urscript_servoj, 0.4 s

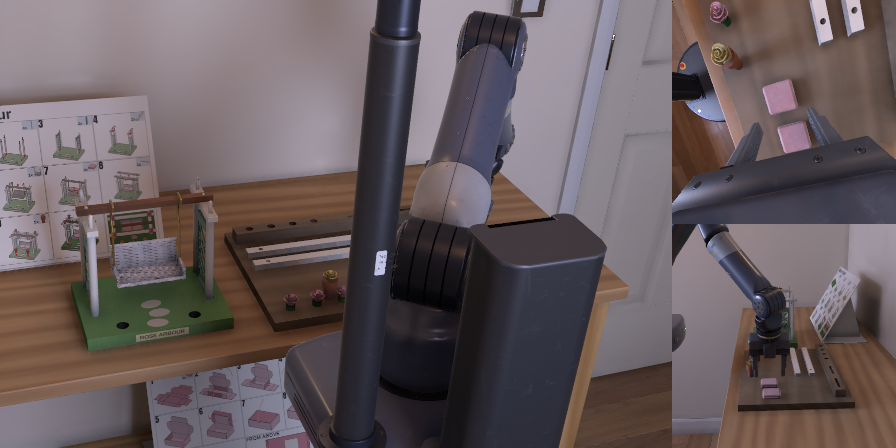R joints 38 59 72 14 59 -137, 480 -263 79, 0 27 -96, 100 2 0, 66. Torso joints 567. Base. Camera -956 584 1021, 80 -34 -49, -35 -93 8
servoj([0.6548, 1.0231, 1.2631, 0.2473, 1.0374, -2.3915])
rq_move(102)
set_torso([0.567])
set_base([0.000, 0.000, 0.0000])

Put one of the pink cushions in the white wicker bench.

servoj([0.6509, 1.0328, 1.2679, 0.2504, 1.0234, -2.3920])
set_base([0.000, 0.000, 0.0005])
